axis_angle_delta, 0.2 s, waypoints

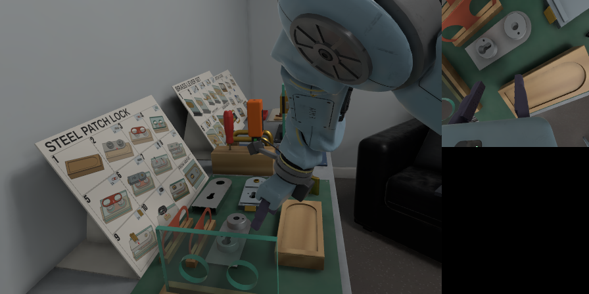R 591 -89 78, 39 11 -91, 15 -99 -6, 55. Base. Camera 277 336 403, 68 -65 -34, -71 -70 -8

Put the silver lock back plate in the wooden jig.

position: 3.5 2.6 -0.6; rotation: -0.06 -0.20 0.98 12.4
base: 0.0 0.0 0.0
